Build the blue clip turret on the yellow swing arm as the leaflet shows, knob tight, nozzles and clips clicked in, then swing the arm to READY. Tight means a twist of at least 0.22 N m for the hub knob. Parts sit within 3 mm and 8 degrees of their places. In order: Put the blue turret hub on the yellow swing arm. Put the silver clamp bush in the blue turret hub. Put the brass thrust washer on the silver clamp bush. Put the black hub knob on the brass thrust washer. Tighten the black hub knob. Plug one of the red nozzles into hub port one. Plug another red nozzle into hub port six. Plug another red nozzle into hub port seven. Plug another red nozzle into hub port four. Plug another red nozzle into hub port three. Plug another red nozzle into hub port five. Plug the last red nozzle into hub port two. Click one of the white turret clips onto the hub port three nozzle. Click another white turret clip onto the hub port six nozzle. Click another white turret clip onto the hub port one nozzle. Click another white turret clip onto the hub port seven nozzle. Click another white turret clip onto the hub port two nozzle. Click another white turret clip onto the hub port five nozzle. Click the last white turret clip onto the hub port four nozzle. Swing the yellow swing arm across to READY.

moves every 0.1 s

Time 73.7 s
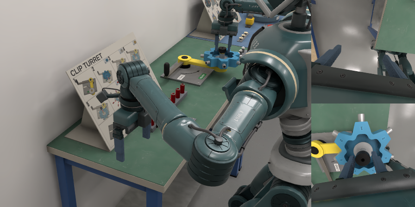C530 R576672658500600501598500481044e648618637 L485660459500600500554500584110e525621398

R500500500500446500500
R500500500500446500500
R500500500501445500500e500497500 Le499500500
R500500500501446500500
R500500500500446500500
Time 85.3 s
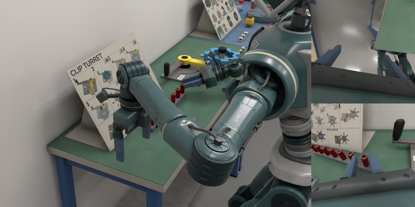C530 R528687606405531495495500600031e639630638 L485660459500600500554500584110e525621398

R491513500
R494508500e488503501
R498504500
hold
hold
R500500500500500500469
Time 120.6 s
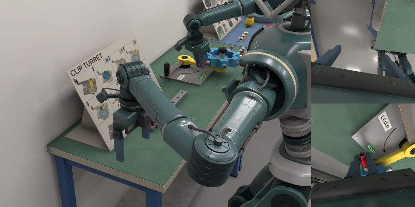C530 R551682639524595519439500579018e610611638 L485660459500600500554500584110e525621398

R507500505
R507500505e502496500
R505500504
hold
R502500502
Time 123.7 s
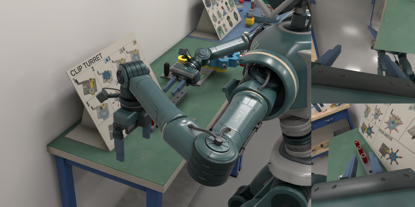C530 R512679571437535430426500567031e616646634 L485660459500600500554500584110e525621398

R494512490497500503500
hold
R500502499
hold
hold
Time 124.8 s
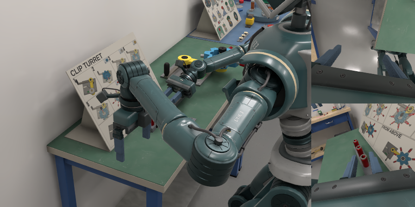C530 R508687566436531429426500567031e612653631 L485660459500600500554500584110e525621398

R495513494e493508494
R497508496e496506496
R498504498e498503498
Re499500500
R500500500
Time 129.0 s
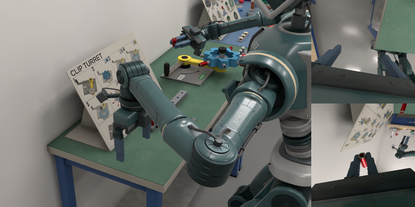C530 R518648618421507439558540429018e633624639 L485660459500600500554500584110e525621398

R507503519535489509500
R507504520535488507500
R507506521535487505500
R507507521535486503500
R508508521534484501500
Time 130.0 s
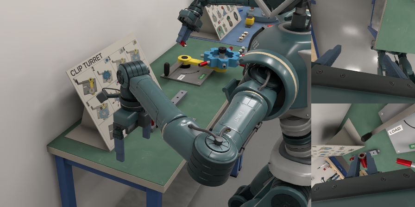C530 R527658643462580454559559554018e619609639 L485660459500600500554500584110e525621398

R510513521528479486500
R510513521526479484500
R510513522526479481500
R511514524524481478500
R512516525523482475500
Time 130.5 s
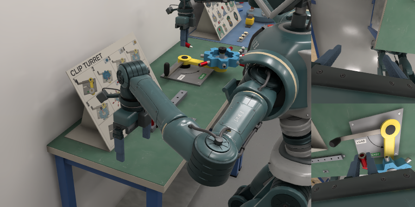C530 R533665656505600492540505591018e602602635 L485660459500600500554500584110e525621398

R512519524520485474500
R510521522516489476500
R507519515510494483500
R504515507505498490500
R502509502
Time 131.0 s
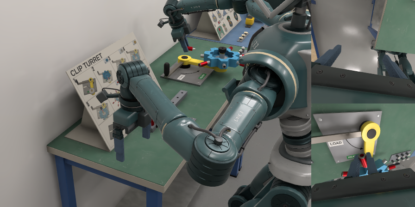C530 R537674664536592516523474594018e585606628 L485660459500600500554500584110e525621398

hold
hold
hold
hold
R505505505500501499500
R510511510
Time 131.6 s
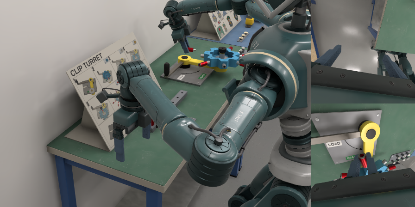C530 R538676666537592516524474594018e585607628 L485660459500600500554500584110e525621398

R510516509500501499500
R509516505
R506513501
R504509499
R505504498
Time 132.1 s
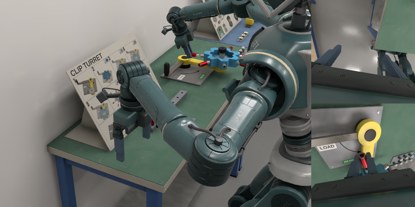C530 R542683667537591516524474593018e587611630 L485660459500600500554500584110e525621398

R508501498
R510500498e514500507
R509500497e514503507
R508501497e511500504
R508501498
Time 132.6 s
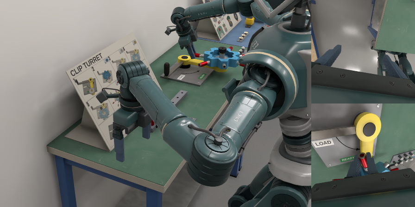C530 R545683667536592517524474593018e593610633 L485660459500600500554500584110e525621398

R508501498499501499500
R509501498
R506501498
hold
R503501499
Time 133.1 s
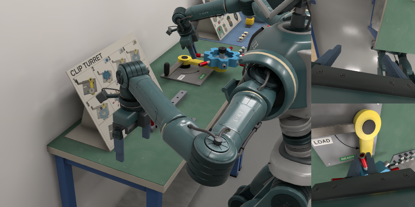C530 R546683666536592516524474593018e594610633 L485660459500600500554500584110e525621398

R501501499
hold
hold
R501501500500500500513
hold
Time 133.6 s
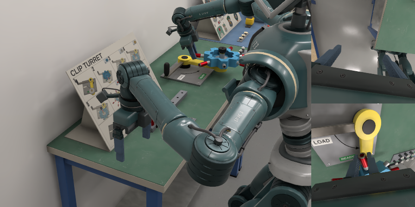C530 R547683666537592516524474593025e594610633 L485660459500600500554500584110e525621398

hold
R500500499
R500499499
R498496499
R496491498
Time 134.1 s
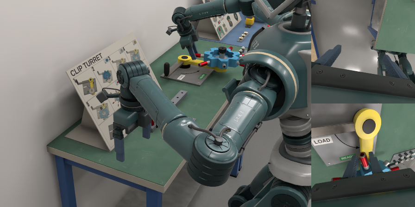C530 R546682666537591516524474593031e594610633 L485660459500600500554500584110e525621398

R491483493499499501500
R485477486497497504500
R479481470493490512500
R474489456489484519500
R473495448486481524500
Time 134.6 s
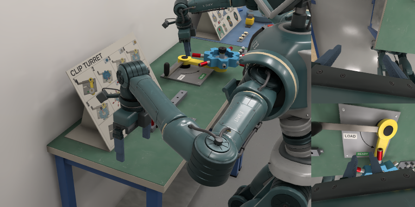C530 R536673650515599508511490599031e599605635 L485660459500600500554500584110e525621398

R473498444485479526500
R473500441484478526500
R473502439484478526500e522513506
R474503438485479525500e514513504
R475503436485480525500
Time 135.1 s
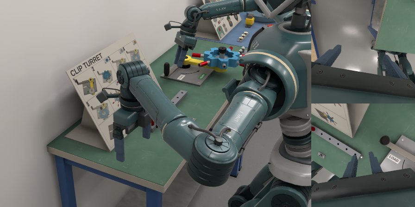C530 R523673617472593476469515594031e612609638 L485660459500600500554500584110e525621398

R476503437485480525500
R477503438485480525500
R478504437485479525500
R479505439485479526500
R481506443485480525500
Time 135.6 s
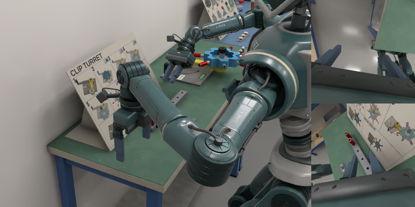C530 R512675583452562437429515569031e610626638 L485660459500600500554500584110e525621398

R483507447486481524500
R484511448487483522500
R485515452489485519500
R490515466493490512500e483533481
R494513482496496506500e490517488
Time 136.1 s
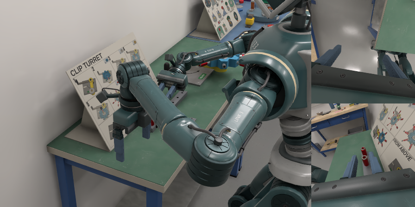C530 R505680560457532416411501546031e600650629 L485660459500600500554500584110e525621398

R498507493
R499503498
hold
hold
R499506497
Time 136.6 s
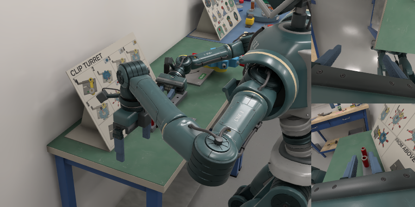C530 R504682559456531415411500546031e599652627 L485660459500600500554500584110e525621398

R497513493
R496517491500499500500
R495518490
R496514492
R498509495
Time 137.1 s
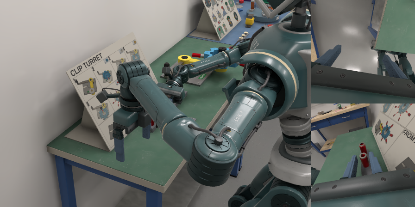C530 R502690554457530415411500545031e596657623 L485660459500600500554500584110e525621398

R499504498
hold
hold
R500500500500500500469
hold
hold
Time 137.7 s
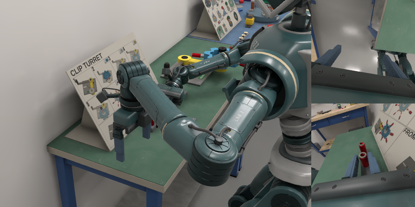C530 R502691554457531415411500545021e596657623 L485660459500600500554500584110e525621398

hold
hold
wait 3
R500496500
R501491500
R503482501502500499500
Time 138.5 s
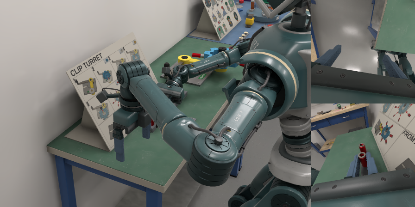C530 R502689554457531415411500545018e596657623 L485660459500600500554500584110e525621398

R509475503505498498500
R524475509513494494500
R540479516523491490500
R549484522529489488500
R553487526531488486500
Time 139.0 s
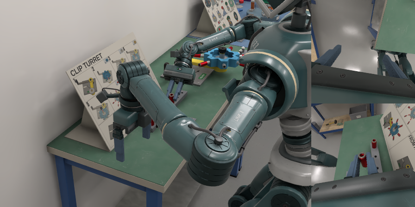C530 R518678560472561426406498534018e600633635 L485660459500600500554500584110e525621398

R554490529531488486500e510446509
R554490532531488486500
R554490535530488486500
R553489537530488486500
R551489540530488486500
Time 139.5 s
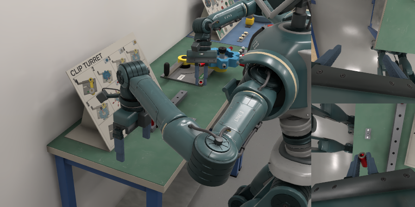C530 R547673579502595470401507514018e607610638 L485660459500600500554500584110e525621398

R549489543531488486500e508474498
R547488546530489486500e508478497
R544488548528490487500e514482499
R540489549522491490500
R536491549515494493500
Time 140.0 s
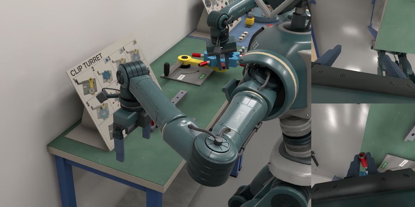C530 R570667604523595523403523503018e616600637 L485660459500600500554500584110e525621398

R531498548508497496500
R524504544
R514509530
R506511515
R501508506
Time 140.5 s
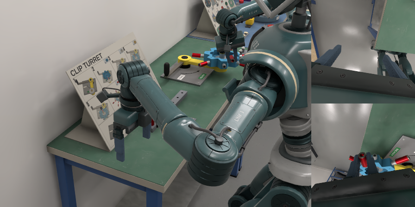C530 R581669623525592530403525502018e634606639 L485660459500600500554500584110e525621398

hold
hold
R500500500
R499501500
R495507498
R490515497501500500500
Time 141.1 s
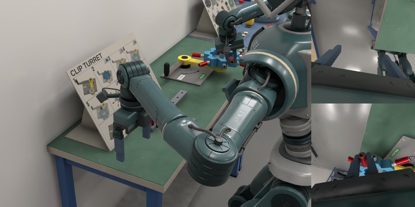C530 R580671623525592531403526502018e633606639 L485660459500600500554500584110e525621398

R488522498e478500501
R488525499501500500500
R493521501501500500500
R498513504
R501506506
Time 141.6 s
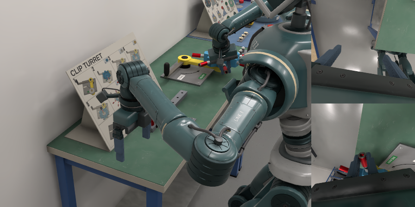C530 R575682623525591532403526502018e624608639 L485660459500600500554500584110e525621398

R501502509
R501500510
R501500509
R500500509
R500500508
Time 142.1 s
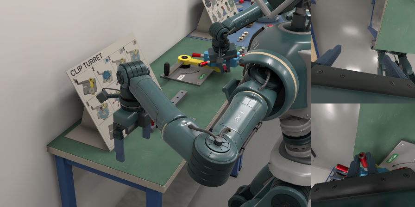C530 R575682627525591531403526502018e627609639 L485660459500600500554500584110e525621398

R500500508
R500500509
hold
hold
R499500503
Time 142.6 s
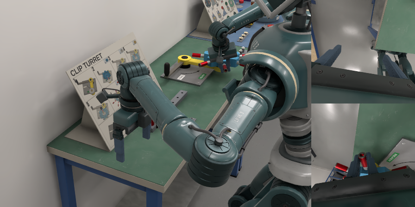C530 R576682628526592531404526502018e628609639 L485660459500600500554500584110e525621398

R499500501
hold
hold
R500500501501500500513
hold
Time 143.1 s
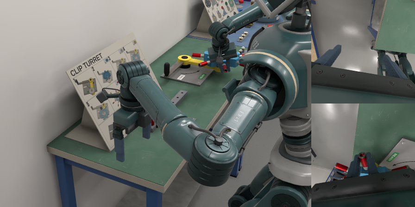C530 R575682628526591532403526503023e627609640 L485660459500600500554500584110e525621398

hold
hold
R499499499
R498496499
R498492497
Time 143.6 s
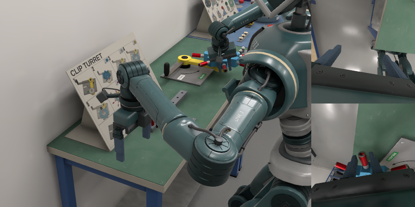C530 R575681628525591532403526503031e627609639 L485660459500600500554500584110e525621398

R495484491
R491477483
R486479469
R482486456499501501500e464485496
R477494449495503503500
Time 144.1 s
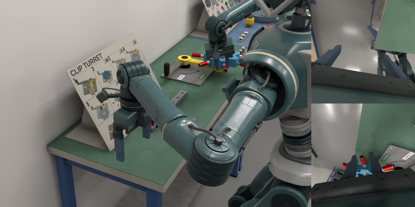C530 R568672612524592531403525503031e617603638 L485660459500600500554500584110e525621398

R472499446490505505500
R468504446483509510500
R464506448476513515500
R460506451471515517500e499515502
R455506452469516518500
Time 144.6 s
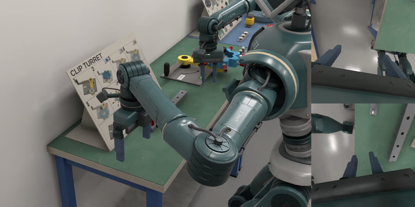C530 R550674583505599489402507517031e605606637 L485660459500600500554500584110e525621398

R451505455469517519500
R449505458469517519500
R447505463470517519500
R446505465469517519500e496536498
R446505469469517519500e496540496
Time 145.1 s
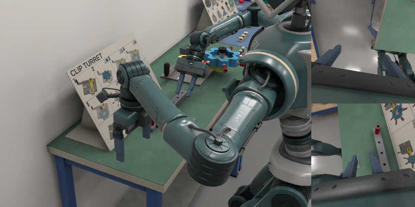C530 R523676560465573440412496546031e603623637 L485660459500600500554500584110e525621398

R448506473470517519500e494545492
R451509476473515518500
R456512479476513516500
R469514487484510510500
R483513495493506505500
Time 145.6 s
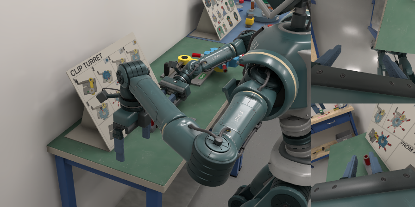C530 R501681548438533429425500566031e598649628 L485660459500600500554500584110e525621398

R493507499
hold
hold
hold
R497507497
R494513493
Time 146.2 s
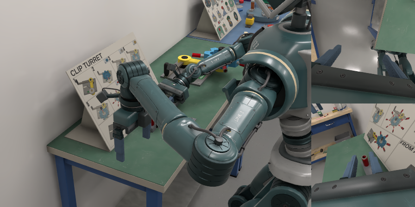C530 R500683548437531429426500567031e597653626 L485660459500600500554500584110e525621398

R492516491
R492517492
R494514494
R497509496
R498505498
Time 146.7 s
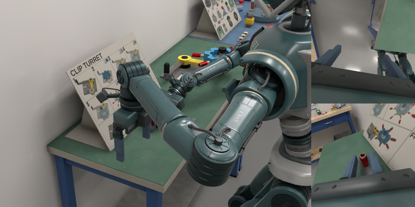C530 R496690544437531429426500567031e594659621 L485660459500600500554500584110e525621398

hold
hold
R500499500500500500469
hold
hold
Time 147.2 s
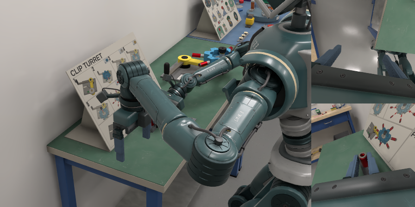C530 R496691544436531429426500567018e594659621 L485660459500600500554500584110e525621398

hold
hold
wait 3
R500496500
R501491500
R503481499
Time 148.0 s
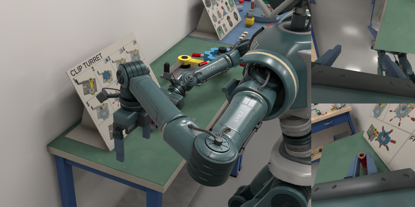C530 R496688544436531430426500567018e594657622 L485660459500600500554500584110e525621398

R506474497
R512477494
R518484490500500501500
R522487487e479436510
R525489486e476433503
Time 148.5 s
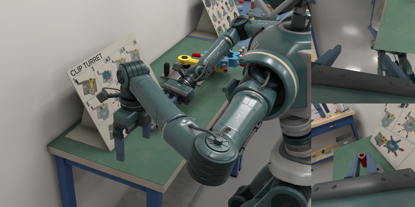C530 R506678539436530429426500567018e588634629 L485660459500600500554500584110e525621398

R525492489e484451498
R522493491500500500500e491469497
R515494493e495482498
Re498493499
hold
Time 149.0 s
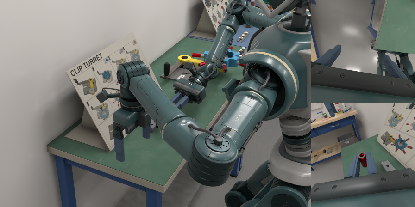C530 R514675535436531429426500567018e583618628 L485660459500600500554500584110e525621398

hold
hold
hold
B500495500
B501487500
R501500501 B502480500
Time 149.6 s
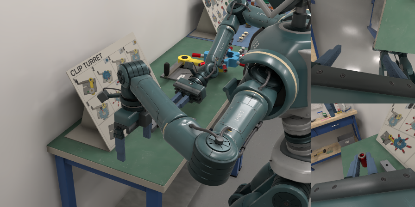C530 R515675537437531429426500567018e584618630 L486660461500600501554500584110e527621400

B502474500
B502470501
B502468501
B502468500
B502469500
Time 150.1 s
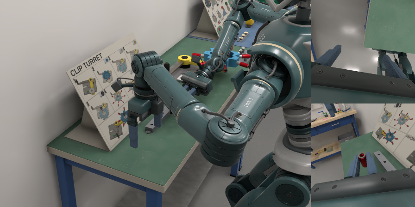C530 R523675551437531429425500567018e592618644 L494660475500600500554500584110e535621414

B502472500
B501477500
B501483500
B501490501
hold
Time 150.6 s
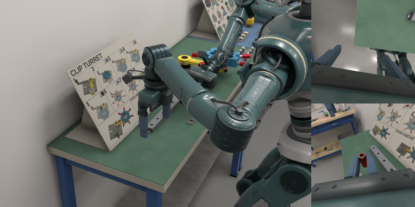C530 R529675561437531429425500567018e597618654 L499660485500600500554500584110e540621424

hold
hold
hold
hold
R501494503
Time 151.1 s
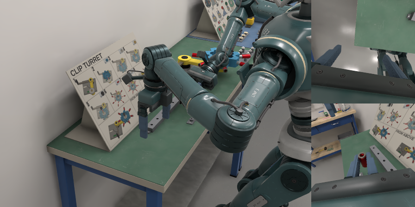C530 R528675561437531429425500567018e597618654 L499660485500600500554500584110e540621424

R502488508
R505484521
R508482531499500500500
R509487532
R507492530e557556511
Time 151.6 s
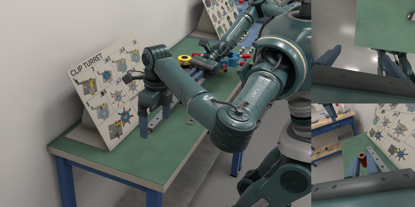C530 R531667573437530429425500566018e615624662 L499660485500600500554500584110e540621424

R508494537500501498500e555549504
R511493546499502497500e549527501
R512491551497505494500
R512492556496509489500
R512493559494514482500
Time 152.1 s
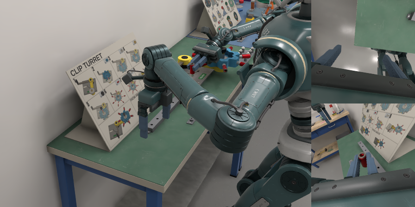C530 R536664599435536433432510572018e641635665 L499660485500600500554500584110e540621424

R512494560492518477500
R513496561492521474500
R514498561492522473500
R514499561491523472500
R515500561491523472500
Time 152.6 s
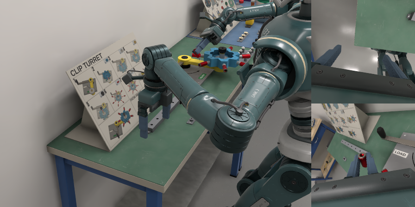C530 R543662632436560452478545586018e653623665 L499660485500600500554500584110e540621424

R516500561491523471500e497485502
R516500559491523470500
R515501555491523470500
R515503552491523470500
R515504549491523470500
